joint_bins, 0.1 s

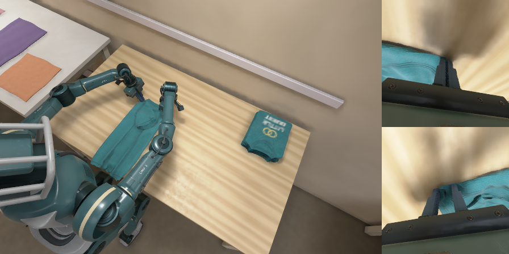R joints 80 5 -74 35 -101 93 118, 611 -93 815, -9 10 -99, -100 -1 9, 27. L joints 77 15 -74 50 -92 81 123, 610 77 818, 0 -32 -95, 100 1 0, 3. Torso joints 298. Base. Camera 111 -487 1844, 42 20 -89, 49 -87 3

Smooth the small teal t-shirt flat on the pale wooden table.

128 129 128 131 128 128 130 62 128 128 128 128 128 128 128 1 128 128 128 128
